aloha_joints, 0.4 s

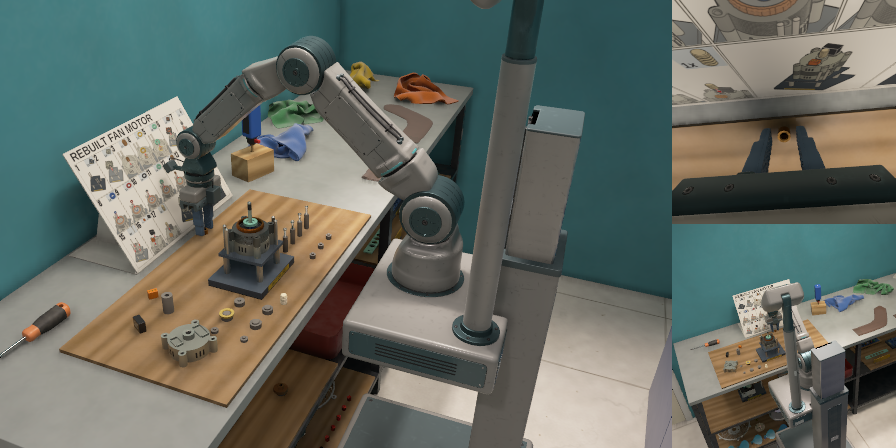R joints 0 41 -3 92 3 47 -2, 616 -17 27, -1 0 -100, -2 -100 0, 29. Torso joints 452. Base. Camera -165 1176 827, 30 -82 -49, -93 -36 2
[-0.004, 0.718, -0.049, 1.612, 0.044, 0.821, -0.039, 0.26, 0.452, 0.000, 0.000, 0.000]

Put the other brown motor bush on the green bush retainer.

[-0.007, 0.694, -0.050, 1.622, 0.043, 0.836, -0.036, 0.09, 0.452, 0.000, 0.000, 0.000]
